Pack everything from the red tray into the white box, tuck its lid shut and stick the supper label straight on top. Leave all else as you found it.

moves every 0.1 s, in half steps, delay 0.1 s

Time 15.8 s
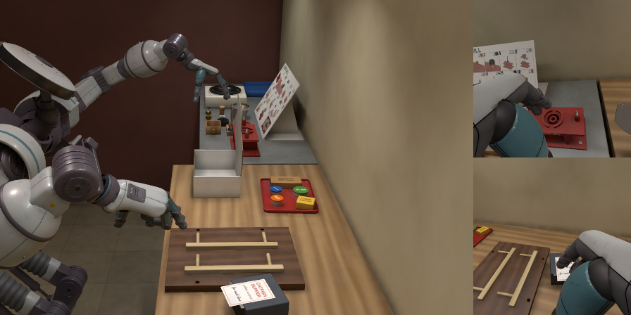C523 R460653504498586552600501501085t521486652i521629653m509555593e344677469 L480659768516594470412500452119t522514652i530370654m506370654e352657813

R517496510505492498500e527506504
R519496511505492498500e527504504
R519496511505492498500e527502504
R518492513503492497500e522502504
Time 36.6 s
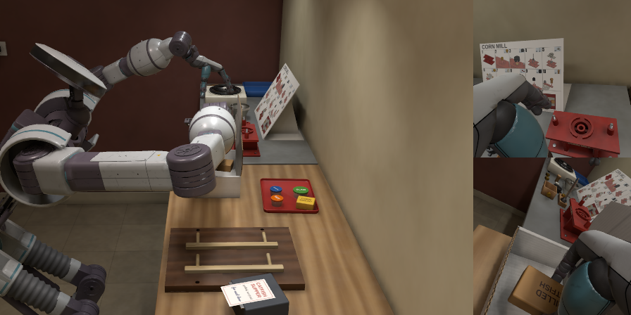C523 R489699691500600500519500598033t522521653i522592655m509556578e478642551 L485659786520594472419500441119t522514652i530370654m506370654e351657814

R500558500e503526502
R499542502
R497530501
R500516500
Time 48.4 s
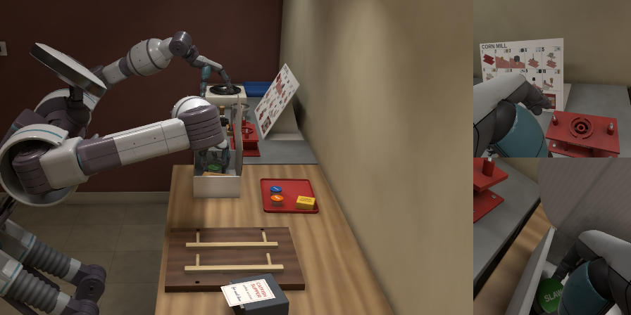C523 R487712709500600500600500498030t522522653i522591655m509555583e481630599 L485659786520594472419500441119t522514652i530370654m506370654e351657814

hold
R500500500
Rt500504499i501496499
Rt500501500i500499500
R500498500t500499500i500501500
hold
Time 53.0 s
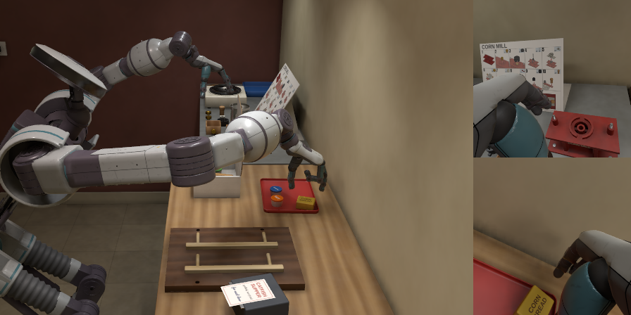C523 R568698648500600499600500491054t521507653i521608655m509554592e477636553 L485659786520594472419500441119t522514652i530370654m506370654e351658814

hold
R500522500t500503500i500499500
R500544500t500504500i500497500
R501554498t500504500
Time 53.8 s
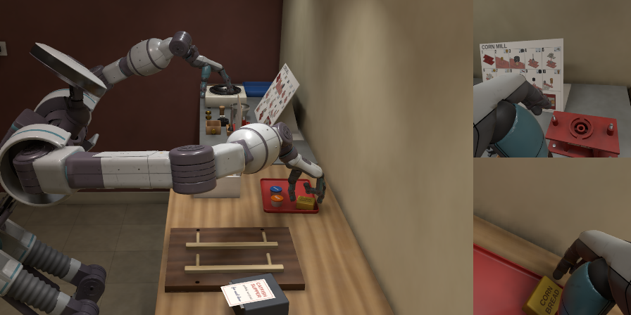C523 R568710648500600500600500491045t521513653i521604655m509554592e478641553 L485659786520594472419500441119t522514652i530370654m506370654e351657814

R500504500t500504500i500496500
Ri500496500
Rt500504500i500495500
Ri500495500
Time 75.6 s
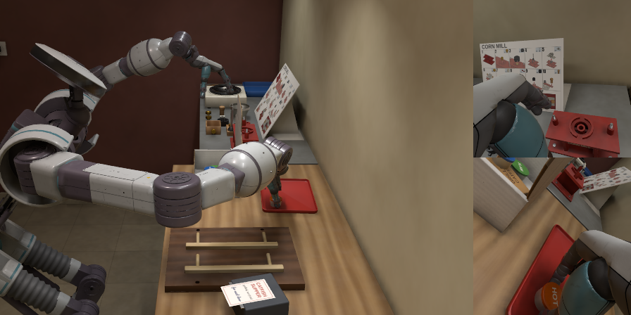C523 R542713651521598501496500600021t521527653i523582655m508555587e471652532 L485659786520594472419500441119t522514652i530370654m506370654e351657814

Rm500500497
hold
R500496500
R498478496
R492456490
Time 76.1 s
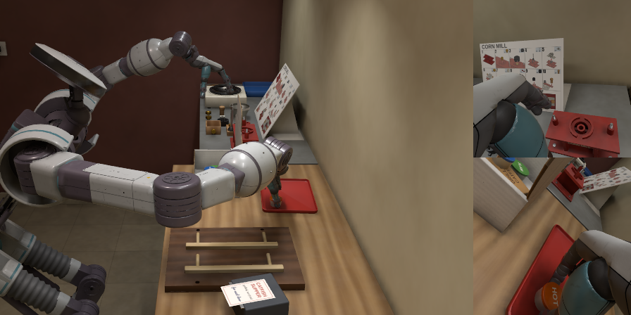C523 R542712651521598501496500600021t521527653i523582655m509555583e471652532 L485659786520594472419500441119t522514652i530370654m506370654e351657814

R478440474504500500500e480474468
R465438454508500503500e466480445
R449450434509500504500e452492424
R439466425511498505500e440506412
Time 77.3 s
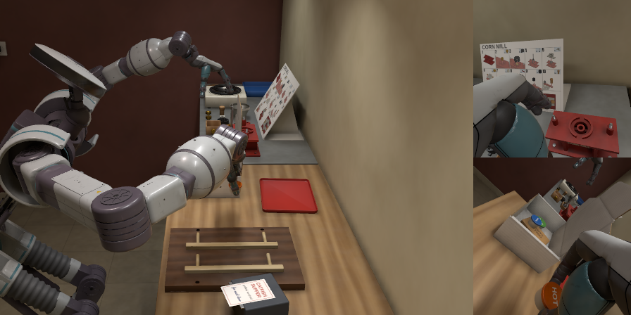C523 R505689631522597512494489599021t522527653i523583655m509555583e445647499 L485659786520594472419500441119t522514652i530370654m506370654e351657814

R477498602494504501500e559462571
R483498603494504501500e561462582
R488498604496506500500e558460587
R492500604497506501500e555464592
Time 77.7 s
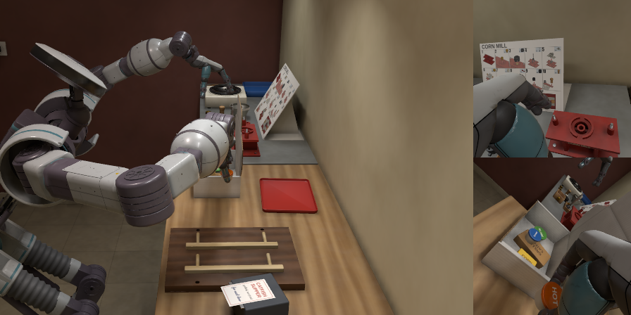C523 R499688651522597506497494600021t522527653i523583655m509555583e457639514 L485659786520594472419500441119t522514652i530370654m506370654e351657814

R495500604497506501500e551468595
R496504602497506501500e546470598
R498500596497506501500t500505499i501494499e539474594
R499502587497504501500e532478587
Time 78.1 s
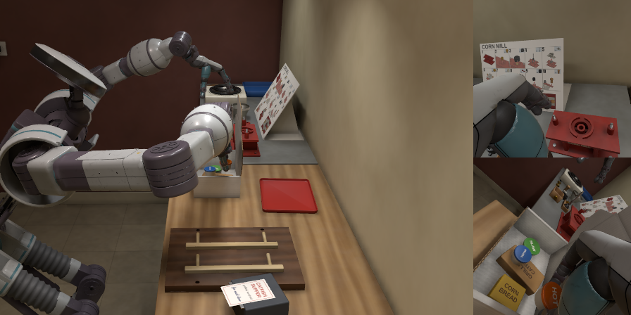C523 R498689674521598502502498600021t522527653i523583655m509555583e468631534 L485659786520594472419500441119t522514652i530370654m506370654e351657814

R500502571497504501500
R500502555
R501500529
R500500507501500498500
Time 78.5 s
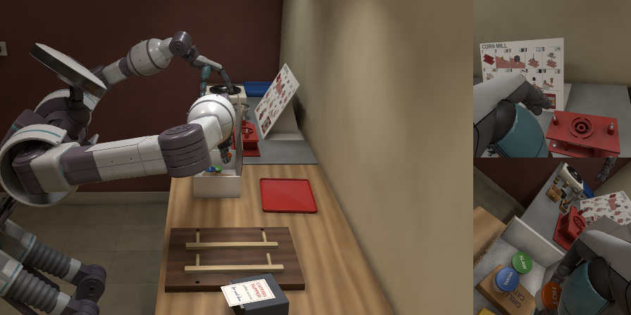C523 R498689691520598499505500600021t522527653i523583655m509555583e475627552 L485659786520594472419500441119t522514652i530370654m506370654e351657814

hold
hold
R498524499
R497550498500498500500e506520499
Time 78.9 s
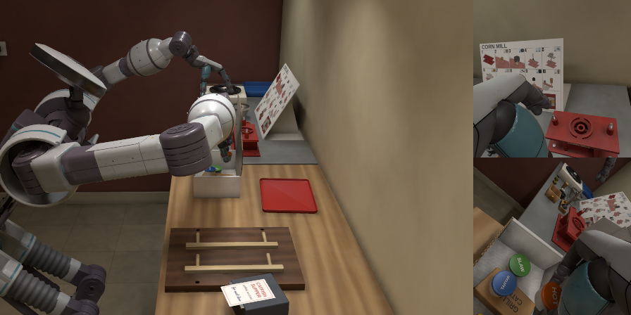C523 R498689691521598499505500600021t522527653i523583655m509555583e475628552 L485659786520594472419500441119t522514652i530370654m506370654e351657814

R498566496500496500500e507526497
R498562496
R499552497
R498534499
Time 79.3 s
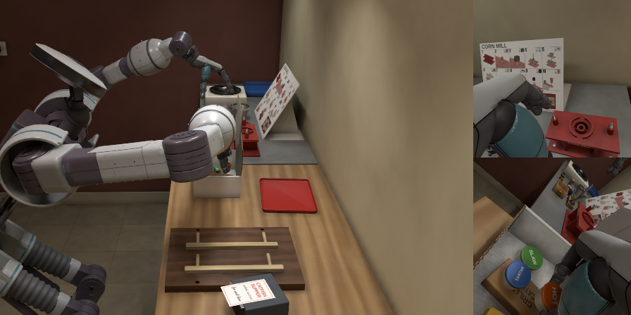C523 R497701690521598499503500600021t522527653i523583655m509555583e476633552 L485659786520594472419500441119t522514652i530370654m506370654e351657814

R498516499
hold
R500500500
hold
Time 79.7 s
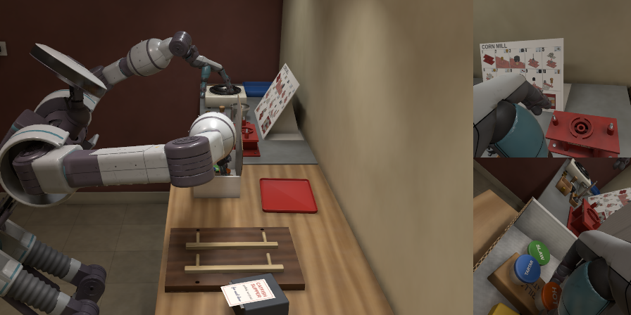C523 R497706690521598500503500600021t522527653i523583655m509555583e477635551 L485659786520594472419500441119t522514652i530370654m506370654e351657814

Rt500504500i501496499
Rt500501500i500499500
R500498500t500499500i500501500
hold
Rt500499500i500501500
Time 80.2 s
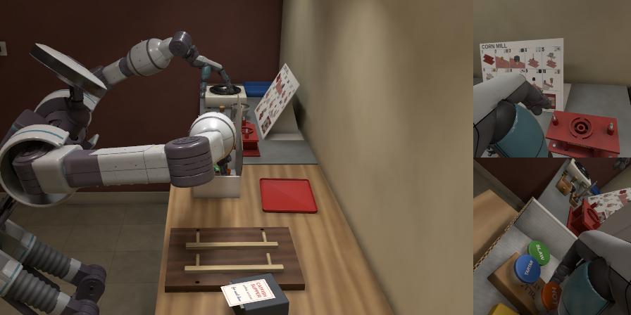C523 R497706690521598500503500600023t522525653i523584655m509555583e477635551 L485659786520594472419500441119t522514652i530370654m506370654e351657814

hold
Rt500497500i499503500
R500498500t500494500i499508500m500500503
R500494500t500491500i499512499m500500506
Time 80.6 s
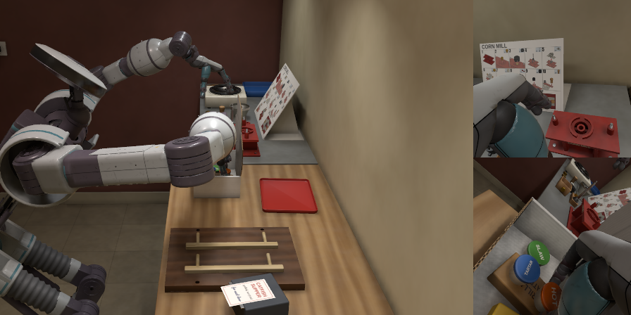C523 R497706690521598500503500600026t522524653i523586655m509555583e477635551 L485659786520594472419500441119t522514652i530370654m506370654e351657814

R500474500t500494500i499509499m500500507
R498450499500502500500m500500506e492472497
R496424495502508504500t500501500e486460489
R493412488505514508500t500502500m500500502e481456478
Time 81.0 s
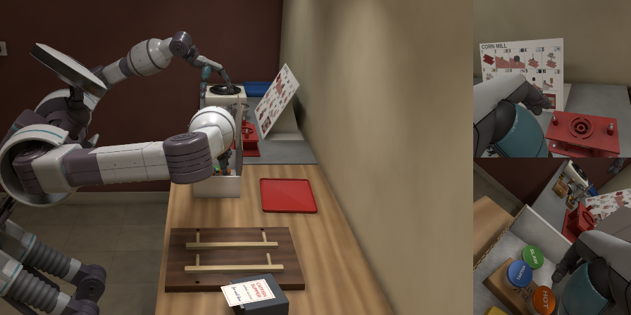C523 R497698690521598500504500600038t522517653i521597654m509554591e476633551 L485659786520594472419500441119t522514652i530370654m506370654e351657814

R489428481506520513500e480464473
R486450474509526515500m500500501e479476463
R485476471510530518500
R485486471510532518500
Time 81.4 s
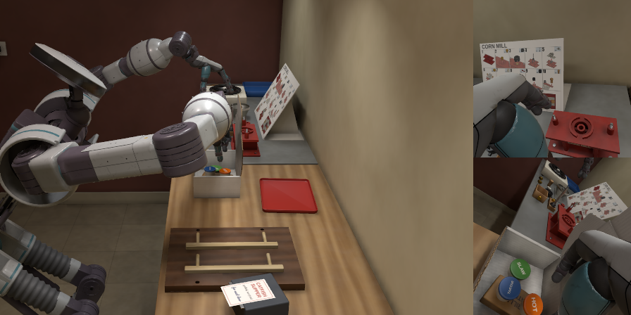C523 R494684685512599503521495598036t522519653i521597654m509554593e472625545 L485659786520594472419500441119t522514652i530370654m506370654e351657814

R482492469509530520500
R479492465510530521500
R475492460509528523500
R473490457508526524500e473498449
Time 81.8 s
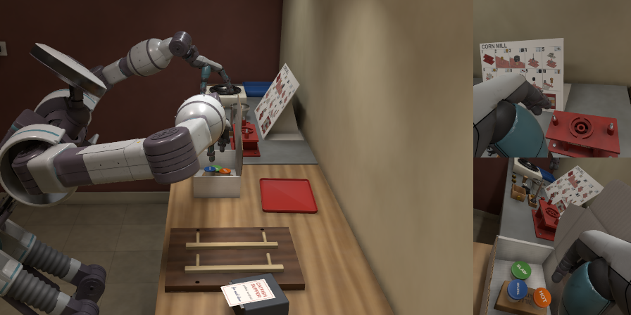C523 R489682679498600509544493590036t522519653i521597654m509554593e467625536 L485659786520594472419500441119t522514652i530370654m506370654e351657814

R473490454508528524500
R471492456508528522500
R472494458509526520500
R477492462507522519500
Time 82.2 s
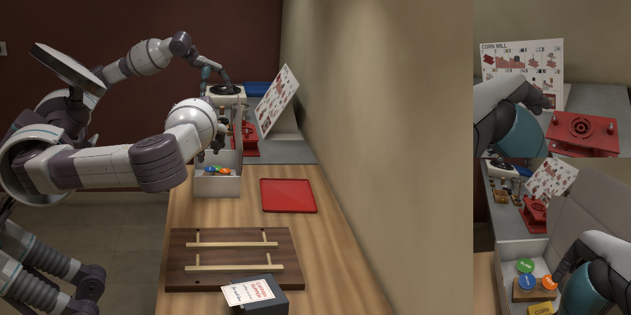C523 R481680669483597519564496576036t522519653i521597654m508554593e459626522 L485659786520594472419500441119t522514652i530370654m506370654e351657814

R483494468505518515500
R486496477504514512500
R491498487503508507500
R498500496
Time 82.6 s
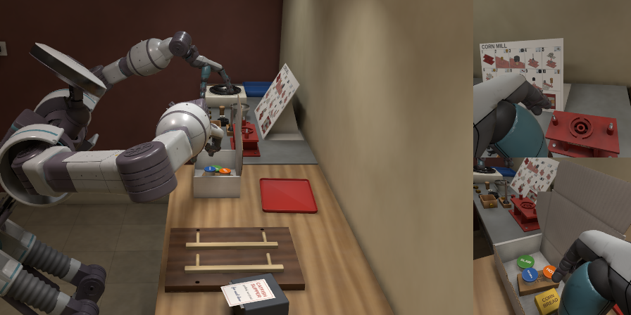C523 R478679664477594525572499569036t522519653i521597654m509554593e456627517 L485659786520594472419500441119t522514652i530370654m506370654e351657814

Re497492501
hold
hold
hold
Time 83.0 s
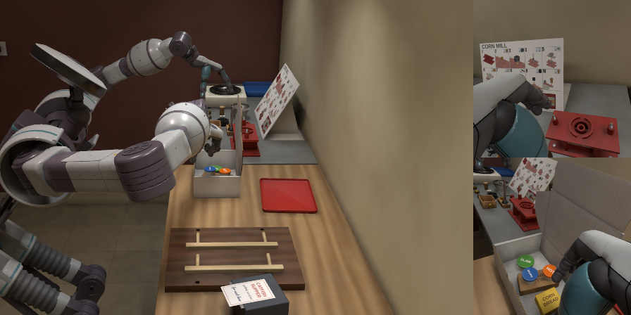C523 R478679663477594525572499569036t522519653i521597654m509554593e455627516 L485659786520594472419500441119t522514652i530370654m506370654e351657814

Rt500497501i501505501m500500505
Rt499487502i503513502m499504524
Rt500479501i505524501m498529550
Rt500477499i506523499m497566553
Rt500480497i506515498m499562533
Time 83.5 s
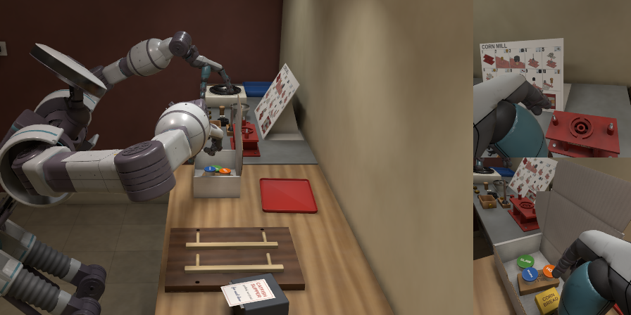C523 R478679663477594525572499569060t521506655i524612657m507560622e455627516 L485659786520594472419500441119t522514652i530370654m506370654e351657814

Ri504509498m500540509
Rm500520500
hold
Ri500502499
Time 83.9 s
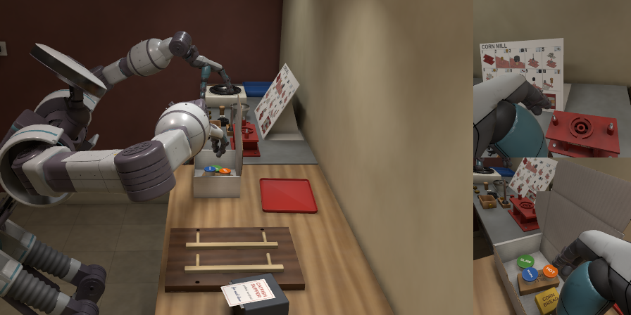C523 R478679663477594525572499569119t521487652i530628654m506624655e455627516 L485659786520594472419500441119t522514652i530370654m506370654e351657814

B495504499
B486510498
B477518497
B469524497
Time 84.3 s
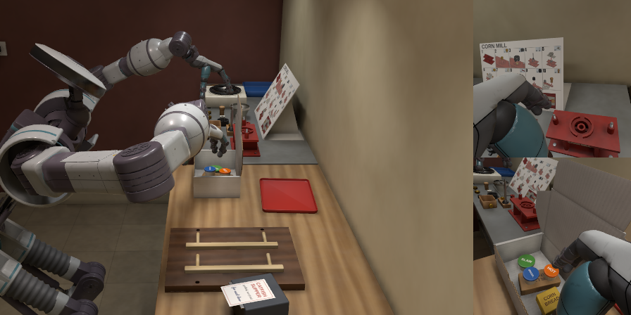C523 R476680664477594525573500569119t521486652i530625655m506630655e452627517 L484659787520594473419500441119t522514652i530370654m506370654e349657815

B462529496
B458532495
B457534494
B458533494
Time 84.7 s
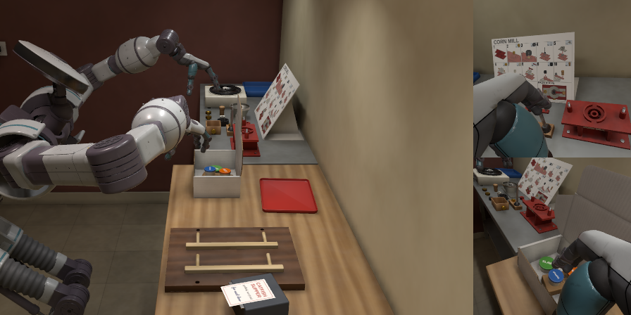C523 R457679675478594525574499568119t521486652i530625655m506630655e428627529 L466659797520594472418500442119t522514652i530370654m506370654e331657829

B460530495
B465526496
B472521497
B481515497
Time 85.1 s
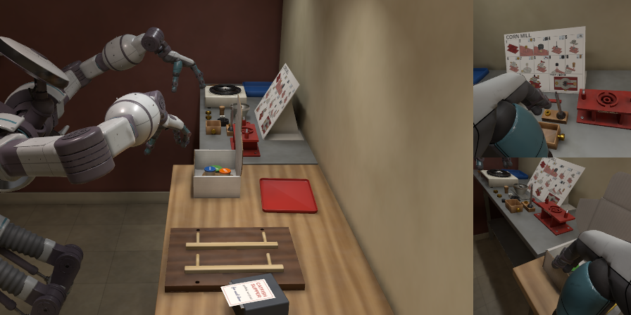C523 R441679683478594525574499567119t521486652i530625655m506630655e414626537 L452659806519594472418500443119t522514652i530370654m506370654e319657837

B491508499
hold
hold
hold
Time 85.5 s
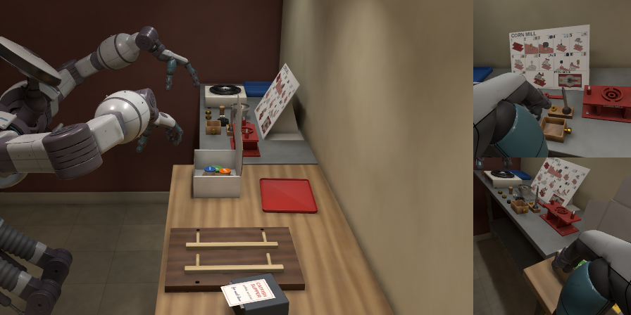C523 R435679687478594525575499566119t521486652i530625655m506630655e408626540 L447659809519594471417500444119t522514652i530370654m506370654e314657841

hold
hold
hold
hold
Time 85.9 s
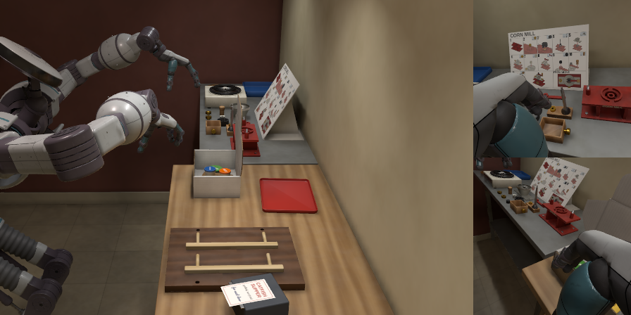C523 R436679686478594526575499566119t521486652i530625655m506630655e408627540 L447659809519594472417500444119t522514652i530370654m506370654e315657841

hold
hold
hold
hold
hold
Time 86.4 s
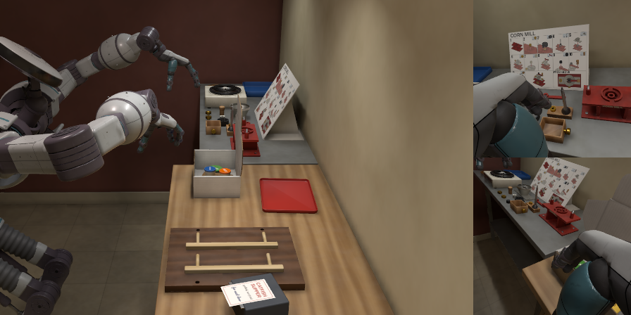C523 R436679686478594526575499566119t521486652i530625655m506630655e408627540 L447659809519594472417500444119t522514652i530370654m506370654e315657841

hold
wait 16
R514496485504508500500t500507502i500501500m500498500 L510500487497500498500t500498501i500502501m500502500
R528490465509516501500t500511502i500497500m500494500 L524502472496498495500t500495501i500506501m500506500
R541486447513522501500t500513501i500494499m500491500 L532502458494498494500t500492501i500508501m500509500
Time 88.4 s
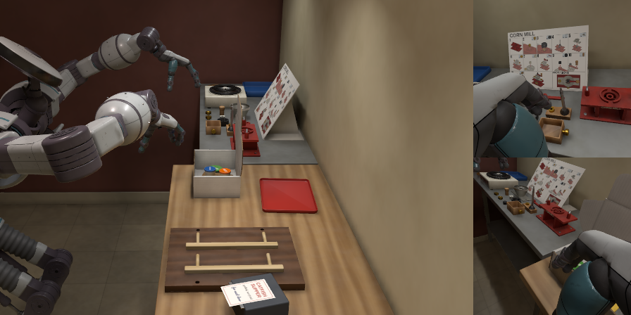C523 R438678685479594528577498563117t521490653i530625655m506629655e407627539 L449659807520593470417500444119t522512652i530372654m506371654e315657841

R551484437517526503500t500511500i500491499m500489500e453526442 L536500451492498493500t500490501i500509500m500510500
R556484433517530503500t500509499i500491499m500489500e449524442 L540500449491498492500t500490500i500509500m500511500
R555482430517532503500t500509500i500491500m500489500e447524445 L543502447489498491500t500489500i500510500m500511500
R557482431518532501500t500510500i500490500m500490500e450526452 L546504446487496490500t499489500i500510500m500511500
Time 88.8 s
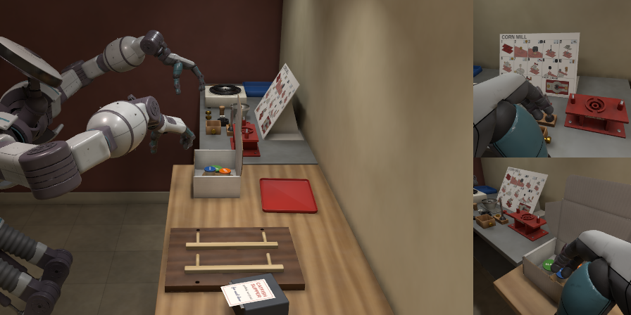C523 R449675671485589543589493546089t521505653i530613654m506615655e397632527 L457659796525590465418501442095t522500653i530385655m506384654e322658840

R557482431518532501500t500511500i500489500m500490500e452526455 L548504442488496488500t499489500i500511500m500511500
R558482430515532502500t500510500i500489500m500489500e457522463 L549504441489498491500t500489500i500511500m500511500
R557482432515534502500t500509500i500489500m500489500e459520467 L549504441489498491500t500490500i500511500m500511500
R556482433515534502500t500508500i500495500m500489500e460514469 L549502441489498491500t500491500i500510500m500510500
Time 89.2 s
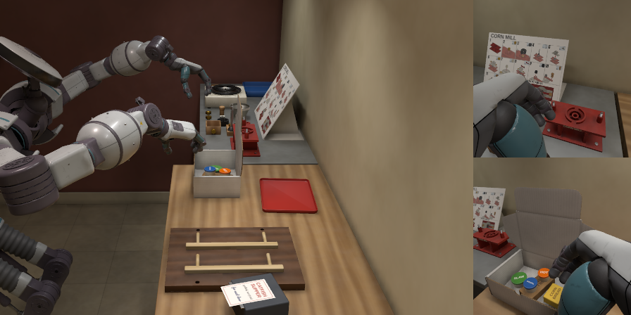C523 R462670657496582556597490522063t521517653i530600654m506602655e387638517 L467660783532585458420501440067t521486653i530399655m506399654e331659840

R554482432513534501500t500502500i500495500m500495500 L548504443488498493500t500492500i500505500m500505500
R556480433512534503500t500502500m500496500 L548502443486498492500t500498500i500504500m500504500
R557482439512534503500t500499500i500499500m500499500 L546502441487498490500t500498500
R557484450511534502500t500504500i500498500m500498500 L548504443487498490500i500503500
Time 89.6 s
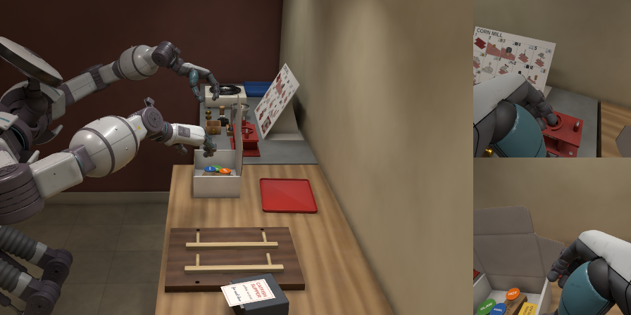C523 R474666642510576564600491496051t521522653i530593654m506594655e379641512 L478660770538579451421500439051t521479653i530407655m506407654e343660837

R561484464511534502500t500502500i500499500 L548504443487498490500t501492499i500507499m500503499e550506486
R565484481513534501500t500503500i500498500e521490515 L547502444486498489500t500498500i500500499m500501500e546506485
R566486495515534502500t500500499i500499500e533486522 L546502446486500489500i500498500e543508486
R567488509513534501500t500499500e548486533 L544504449487500490500m500499500
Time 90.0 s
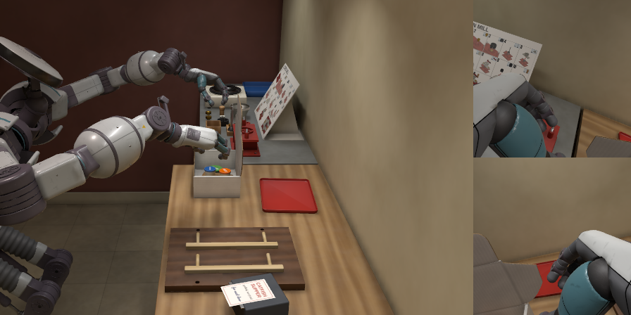C523 R490661635527569568594495467047t521524653i530592654m506592655e382641514 L490660756544569443421499438046t521475653i530409654m506409654e356663834

R566492523513532501500t500499500e557490541 L539504454489498491500m500499500
R559494530512526500500i500501500e556490543 L533502459489498491500
R547496530510520499500e547492538 L528502465491500492500
R525496520505512499500 L516498481
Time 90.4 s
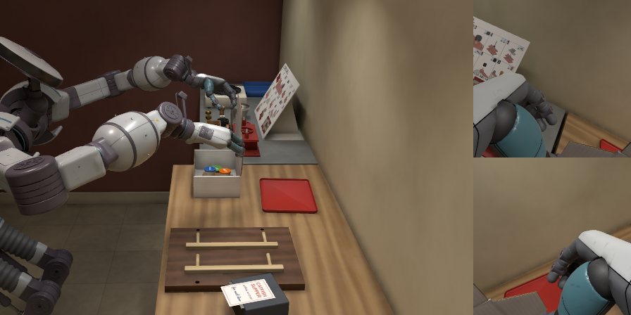C523 R503660639539563567587499451048t521523653i530592654m506592655e391639520 L497661747548563439422499438047t521476653i530408655m506408654e362665831

R507498509
hold
hold
R508514514t500502500i500499500m500498500 L507514484t500498500i500502500m500501500
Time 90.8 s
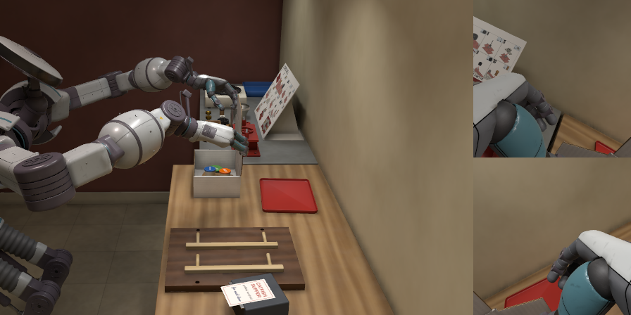C523 R504659641541562567585500448049t521523653i530592654m506592655e395638523 L498660745549562438422499438047t521476653i530408655m506408654e364665830

R519526527t500505500i500495500m500495500 L518526469t500494500i500505500m500505500
R525536536m500495500 L527536462i500505500
R524536538t500504500i500495500m500495500 L529536464t500495500i500505500m500504500
R517528531t500504500i500496500m500495500 L521526473t500496500i500505500m500504500
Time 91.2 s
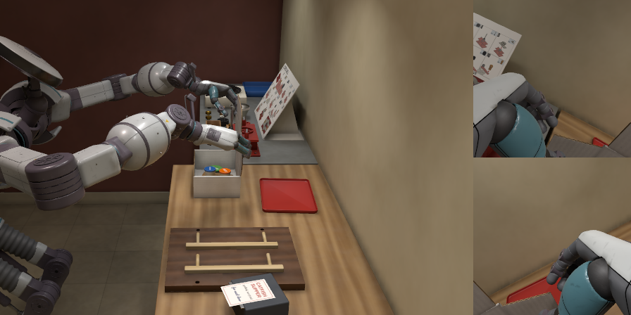C523 R508665647541562567585500448040t521528653i530588654m506588655e399640527 L502666739548562438422499438038t521470653i530413655m506412654e369667828

R509516520t500504500i500496500m500495500 L513516482t500496500i500505500m500504500
R504508509t500504500i500495500m500495500e506496506 L505508491t500495500i500505500m500504500
R502502504t500504500i500496500m500495500 L503504495t500495500i500505500m500504500
Rt500504500i500495500m500495500 Lt500495500i500505500m500504500
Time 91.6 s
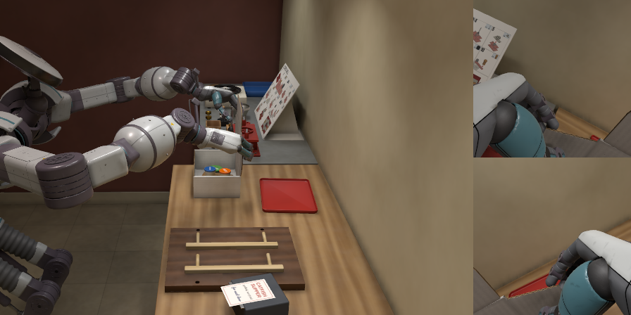C523 R511669651541562567585500448029t522532653i530582654m506581655e404641530 L504669736549562438422499438027t522465653i530419655m506417654e373670825

Rt500504500i500495500m500495500 L501502498500498500500t500495500i500505500m500504500
Rt500504500i500495500m500495500 Lt500495500i500505500m500505500
Rt500505500i500495500m500495500 Lt500495500i500505500m500505500
Rt500505500i500495500m500494500 Lt500495500i500505500m500505500
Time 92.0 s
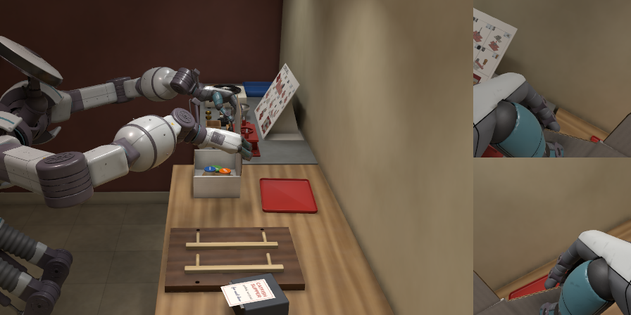C523 R511669651541562567585500448019t522537653i530576655m506575655e404640531 L505669735549562439422499437015t522459654i530425655m506422654e374670825

Rt500505500i500495500m500494500 Lt500495500i500506500m500505500
Rt499505500i500495500m500497500 Lt499500500i500506500m499500500
Rt499500500i500495500m500500499 Li500506500m500499500
Ri500495500 Lt500496499i500502499m500502499
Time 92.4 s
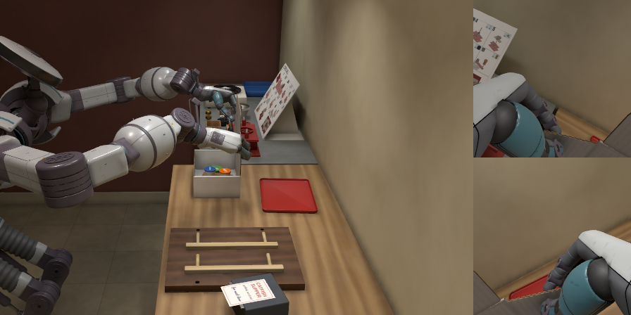C523 R511668651541562567585499448009t521541654i530570655m506571656e404640531 L505669735549562438422499437008t521457654i530432655m506424655e374670825

Rt500502499m500498499 Lt501491498i500502498m500504499
Rt501507498i500498499m500496499 Lt501488496i500504497m500506498
Rt501511497i500497498m500495498 Lt501489496i500505498
Rt501512497i500496498m500494498 Lt501490497
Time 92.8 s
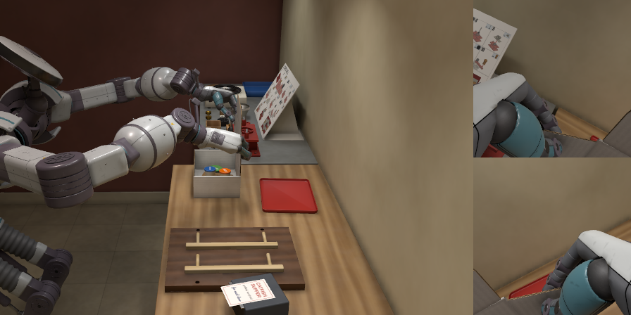C523 R511669651541562567585499448005t521543653i530566654m506571655e404640531 L505669735549562438422499437003t521454653i530434653m506426655e374670825

hold
hold
hold
R494500499500504500500i500497499m500494498 L493500500500496500500
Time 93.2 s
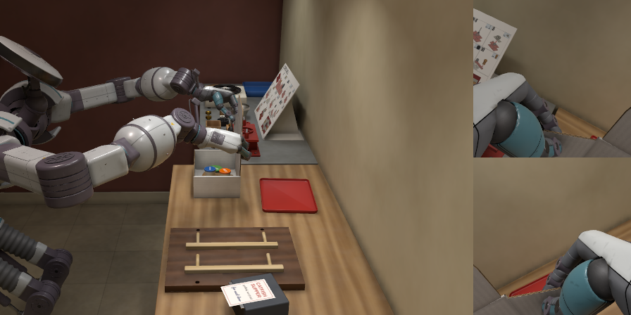C523 R511669651541562567585499448003t521545653i530564653m506571655e404640531 L505669735549562438422499437002t521453653i530434654m506426654e374670825

R488500500500508500500 L487500499500492500500
R480500502500512500500 L480500498500488500500
R476500505502514501500 L480500495500486500500
R475500506502516501500 L477500491500484500500
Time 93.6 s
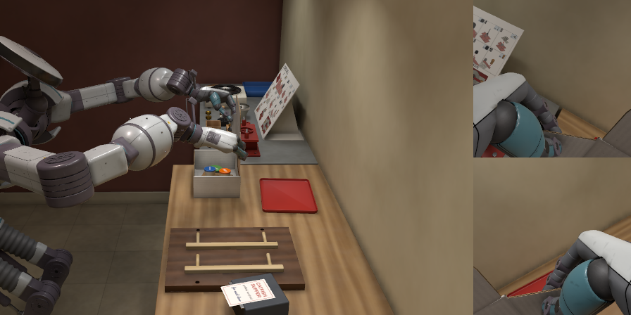C523 R508669651546562564582499443002t521544653i530564653m505571655e404640531 L502669735553562442426500432002t521453653i530435654m506426654e373670825

R473500510500518500500m501493497 L476500486499482502500
R473500514500520500500e520484526 L474500482499480502500e521494489
R471500518500522500500 L475500476500478500500e527494486
R471500525499522502500 L477500472500478500500
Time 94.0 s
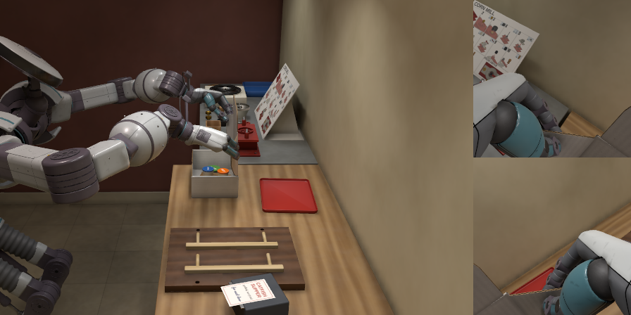C523 R502669653555561556572499430000t521547652i530565654m506570655e408638535 L496669733562561451438499421001t520451652i530433654m506426654e377670824

R475498527499522502500 L479500469502478501500
R479500532500522500500t502506499i500495498 L483500466502478501500t502494498i500507497
R481500533500522500500 L486500464500480500500
R484500535499522502500e539482560 L492500463500480500500
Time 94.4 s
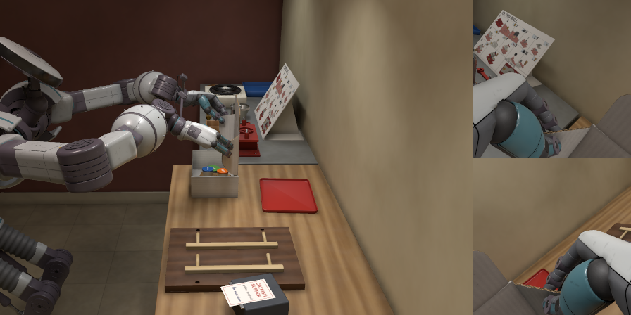C523 R497668657564561547559500419000t522547653i530566654m506566654e415635545 L492669727569561462452500412000t521451652i530432654m506430653e385670818

R488502535499522502500i499493497m500499499e537476564 L494502464501478503500t501495498i499507498
R494502534499520502500 L498502464501480503500
R496502530500516500500i499494498m500501500 L501502468502484501500
R496506523500512500500 L500506477500488500500
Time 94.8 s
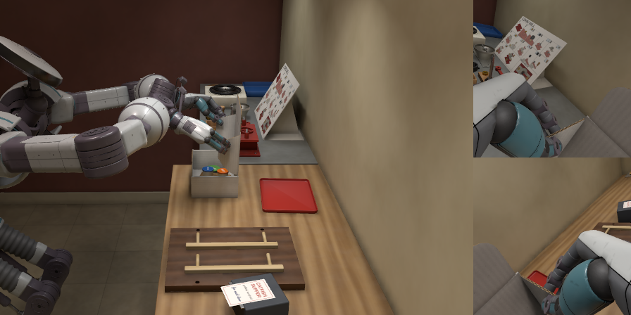C523 R496668663570561538548500412000t522546653i529568654m506565653e421632555 L491669722574561471464499407001t522452653i530431655m506430653e394670811

R491508515501508498500 L494508483499492497500e518498485
R480514509500502496500t499506497 L484514488499498495500
R472522504502498492500 L475522492499502495500
R468530502505498491500 L469528493498502492500
